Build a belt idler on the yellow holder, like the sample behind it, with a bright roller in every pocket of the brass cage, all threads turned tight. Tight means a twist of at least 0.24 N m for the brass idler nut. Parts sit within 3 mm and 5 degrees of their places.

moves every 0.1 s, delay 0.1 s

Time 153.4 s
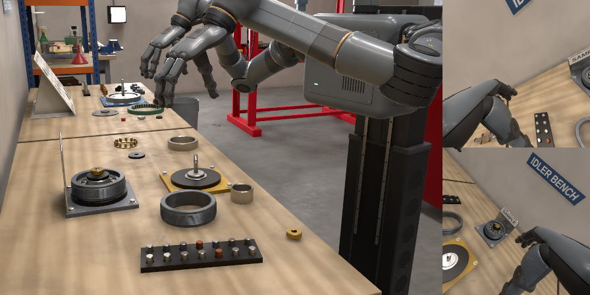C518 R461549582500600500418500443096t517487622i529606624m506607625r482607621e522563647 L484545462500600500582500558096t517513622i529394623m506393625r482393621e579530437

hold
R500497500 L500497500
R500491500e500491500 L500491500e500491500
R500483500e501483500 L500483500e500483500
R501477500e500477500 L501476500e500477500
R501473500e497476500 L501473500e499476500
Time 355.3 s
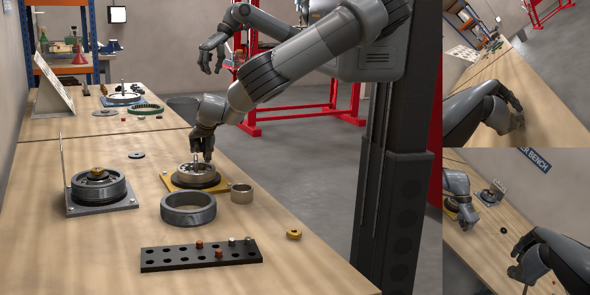C518 R492558657500600500412500453017t517530624i525563625m506563625r487540567e596542668 L487622591503600501541499409001t517465624i525441625m506455565r487458558e522540490

L500500500
hold
L500500500
L500500499
hold
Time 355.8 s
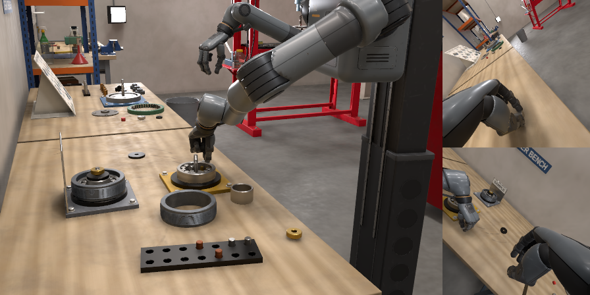C518 R492558657500600500412500453017t517530624i525563625m506563625r487540567e596542668 L487622591503600501541499409001t517465624i525442625m506455565r487458558e522540490

hold
Lt501496499i500505498
Lt500499500i500501500
Lt500501500i500499500
Lt500501500i500499500
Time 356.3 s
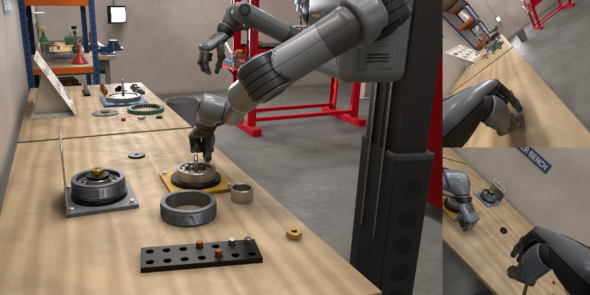C518 R492558657500600500412500453017t517530624i525563625m506563625r487540567e596542668 L487622591503600501541499409002t517466624i525441625m506455565r487458558e522540490

Lt500502500i500498500
Lt500503500i500497500
Lt500507500i500493500m500501502r500501502
Lt500508500i501492500m500501505r500501505
Lm500500506r500502506
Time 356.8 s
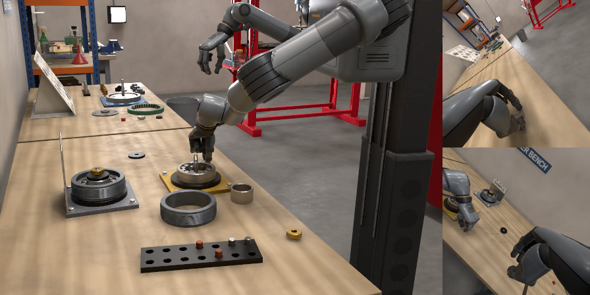C518 R492558657500600500412500453017t517530624i525563625m506563625r487540567e596542668 L487622591503600501541499409009t517472624i525435625m506456566r487458559e522540490

Lm500500506r500501505
Lm500500505r500501504
hold
Lm500500502
hold
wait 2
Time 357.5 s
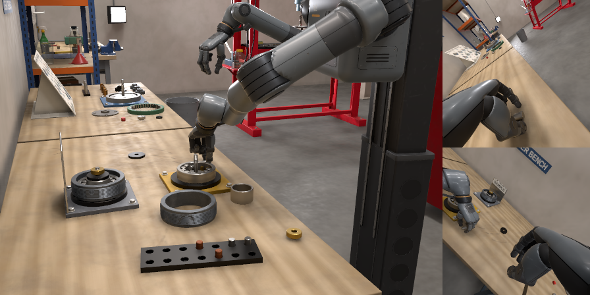C518 R492558657500600500412500453017t517530624i525563625m506563625r487540567e596542668 L487622591503600501541499409016t517476624i526431625m506456575r487460566e522540490

L500492500
L500482499t500496500i500505500
L500471497500503500500t500494500i499507500
L499464494499507500500i499507500
L495462482499513501500t500495500i499507500
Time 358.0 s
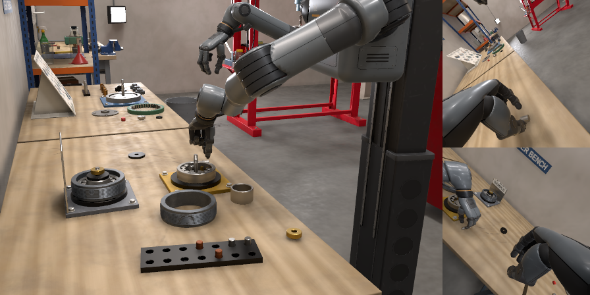C518 R492558657500600500412500453017t517530624i525563625m506563625r487540567e596542668 L487615590503600501540500408011t517473624i525435626m506456575r487460566e520536487

L491463469500517501500t500495500i499507500
L488472457500518500500t500495500i499507499
L486483451500518500500t500495500i499508499
L485495450500518501500t500495500
L486503453500517501500t500495500i500504500
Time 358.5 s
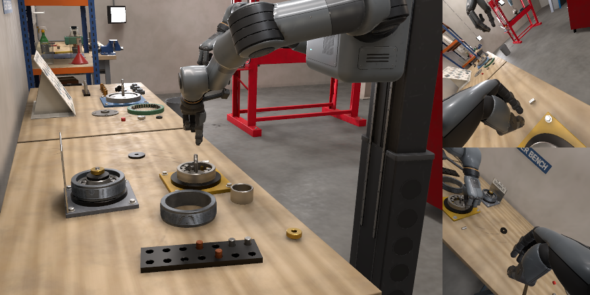C518 R492558657500600500412500453017t517530624i525563625m506563625r487540567e596542668 L481598571501600500510500400000t517465624i524447625m506456575r487460566e516514475

L490512463500515500500t500495500
L493516474500511499500t500498499
L496517486500507499500t500494498i499507498m500500499r500500499
L498514495t500493498m500500497r500500497e500507504
L500509499t501495499i500505498
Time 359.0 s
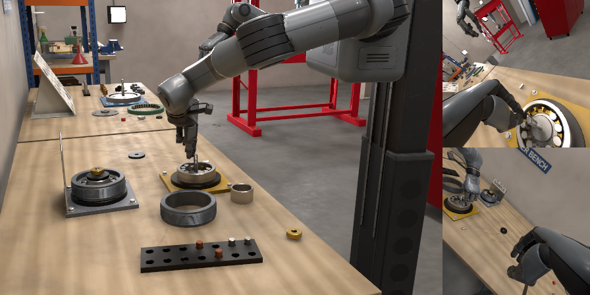C518 R492558657500600500412500453017t517530624i525563625m506563625r487540567e596542668 L477605556500600501489501401000t516461623i524450625m506456574r487460566e520519468

Lm500500497r500500497
Lt501496499m500500497r500499498
Lm500500497r500499498
L500500500500499500500
L499501501498494498500i500504499
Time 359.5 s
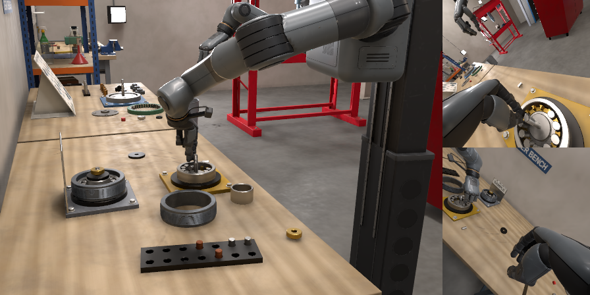C518 R492558657500600500412500453017t517530624i525563625m506563625r487540567e596542668 L477607556500600500489500401000t516460624i524450625m506456570r487459562e519520469

L499502501497488496500
L499502500496485494500
L499502499496484494500t501498499i500503499
L498503500496484494500i500502499m500500501r500500501
L499505500496485495500m500500502r500500502
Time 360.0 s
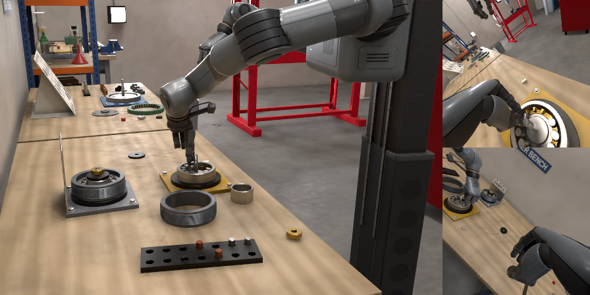C518 R492558657500600500412500453017t517530624i525563625m506563625r487540567e596542668 L477608556510599495513494401000t516461624i524450625m506456569r487459561e518517470

L499505500498491497500t501496499i500502499
L500504500t501496499i500500499
L500502500500500500500t500497499i500499500m500500501r500500501
Li500498500m500500502
Lr500500501
hold
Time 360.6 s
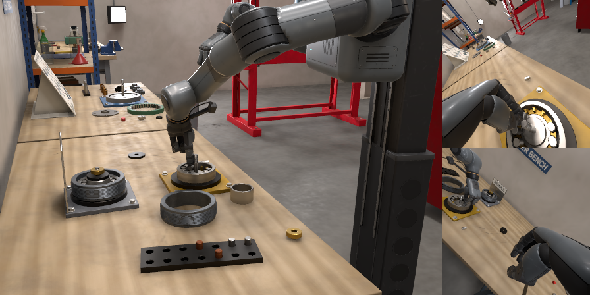C518 R492558657500600500412500453017t517530624i525563625m506563625r487540567e596542668 L477609556515599494523491403000t515462624i524452624m506456572r487459564e518517472

Li500499500
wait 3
L500501500
hold
L501502499
hold
L501501498
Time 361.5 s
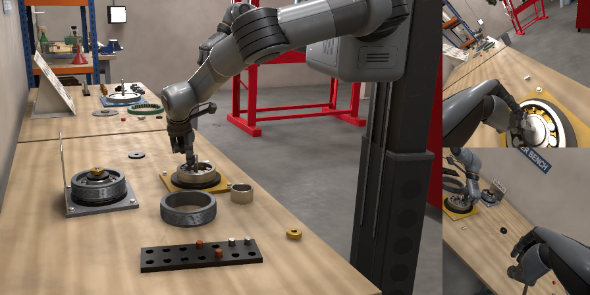C518 R492558657500600500412500453017t517530624i525563625m506563625r487540567e596542668 L477610556514599494523491403000t515462624i524452624m506456572r487459564e518517472

L500501498
L500501498i500498500
L500501497t501496499i500499500
L501502497t501494499i500501500
L500501497m500500499r500500499
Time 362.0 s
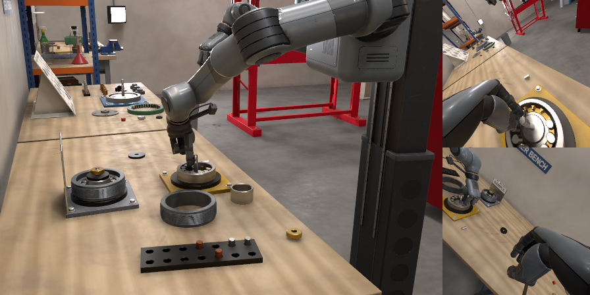C518 R492558657500600500412500453017t517530624i525563625m506563625r487540567e596542668 L477610555514599494523491403000t515462624i524452624m506456572r487459564e518517471

L500501496t502494498i500502499
L500501496m500500498r500500498
L501501496t502493498i499507497m500500498
L501502496m500500497r500500497
L500502495m500500497
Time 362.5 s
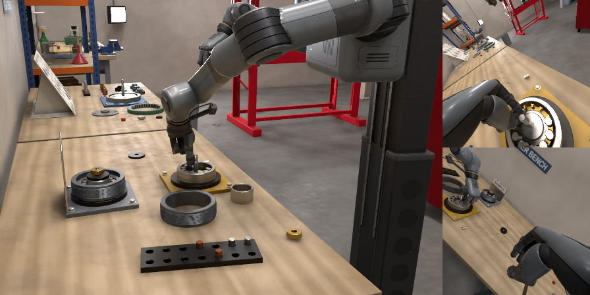C518 R492558657500600500412500453017t517530624i525563625m506563625r487540567e596542668 L477610554514599494523491403000t516459623i524449625m506456570r487459562e518517470

L500502495m500500497r500500497
L500502496m500500497r500499498
L501501497
Lr500499499
Lt502494499m500500499
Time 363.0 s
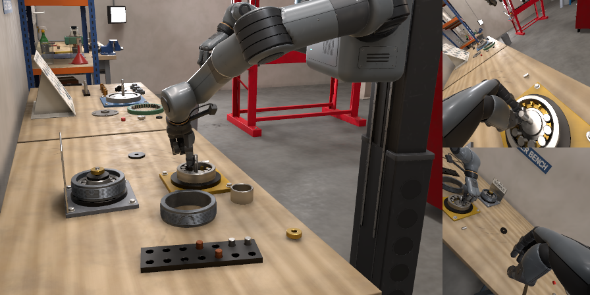C518 R492558657500600500412500453017t517530624i525563625m506563625r487540567e596542668 L477610552514599494523491403000t516459623i524450625m506456566r487458559e519517469

Lt501497499i500503499m500500501r500500501
Lm500500502
Lr500501502
Lm500500502
L500501500500502500500t501497499
L501501500500505500500r500500501
L501501500500507500500
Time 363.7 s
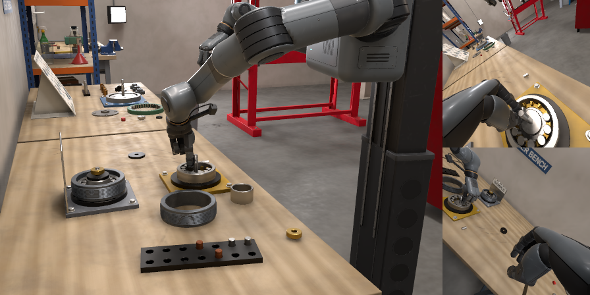C518 R492558657500600500412500453017t517530624i525563625m506563625r487540567e596542668 L477610552514599494522491403000t516459623i524449625m506456568r487459560e519517469

L501501500500508500500
L502501500500509500500
L502500500500509500500i500502499
L501500500500509500500i500502499
L501501501500508500500
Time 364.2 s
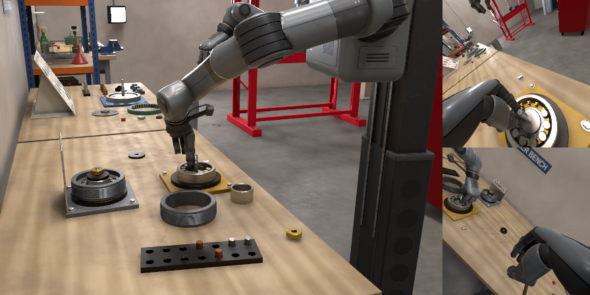C518 R492558657500600500412500453017t517530624i525563625m506563625r487540567e596542668 L478610552513599492509491401000t515460623i524450625m506456568r487459561e519519470

L501501501500506500500t501497499
L501500500
hold
hold
L500499500t501498499
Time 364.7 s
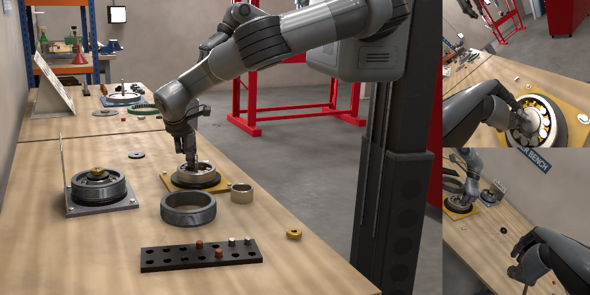C518 R492558657500600500412500453017t517530624i525563625m506563625r487540567e596542668 L478610552512599491499491400000t515460623i524449625m506456568r487459561e519520471

L500498500
L499496500i500502499
L498494500500501500500
L499495502499508499500
L499497504499515499500
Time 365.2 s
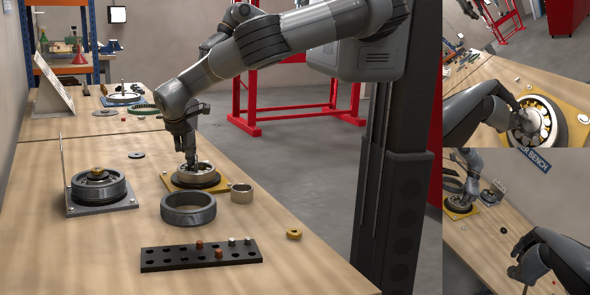C518 R492558657500600500412500453017t517530624i525563625m506563625r487540567e596542668 L478608552512599491498491400000t516460623i524449624m506456568r487459561e519520471

L500499505499519499500
L500499505499520498500
L500499505499520498500
L500498504499519499500
L501498503499519499500e495499523
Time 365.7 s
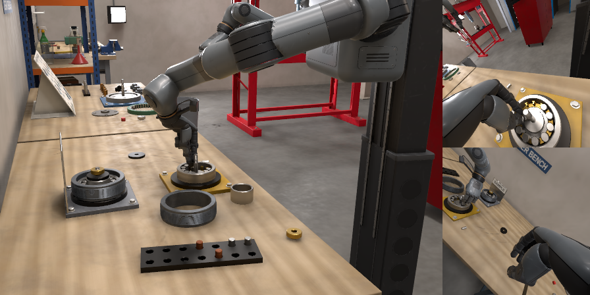C518 R492558657500600500412500453017t517530624i525563625m506563625r487540567e596542668 L477607554511598486469490405000t516460623i524449624m506456568r487459561e516523481

L502498503499519499500
L502499503499519499500
L502499503499519499500
L502499503499520498500t500501500i500499501m500500502r500500501
L502500503499520498500t500508500i501492501m500500504r500501504
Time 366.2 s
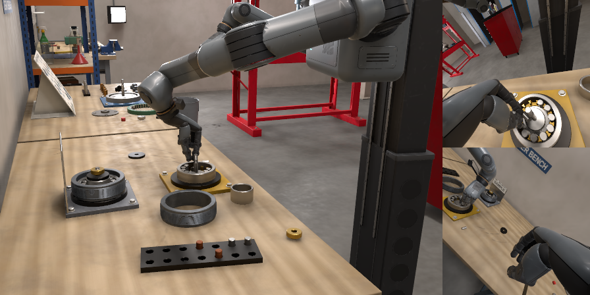C518 R492558657500600500412500453017t517530624i525563625m506563625r487540567e596542668 L478607555507598481438490422000t516460623i524449624m506456568r487459561e514524493

L503500502498519499500t500512500i501487500m500500506r500501505
L503500501498519499500r500501504
L503500501499519499500t501505501i501493500
L504500501499519499500i500498500e501497520
L504500500499520499500
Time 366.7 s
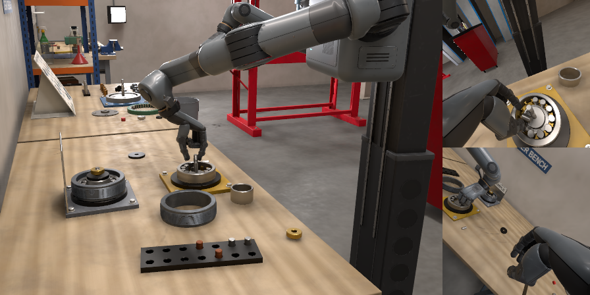C518 R492558657500600500412500453017t517530624i525563625m506563625r487540567e596542668 L479607557502597477412491453008t516471623i525436625m506456575r487460566e515525505

L503500500499520499500i500501500
L503500500499519499500
L503500500499518499500t500499500i500501500
L502500499499511499500
hold
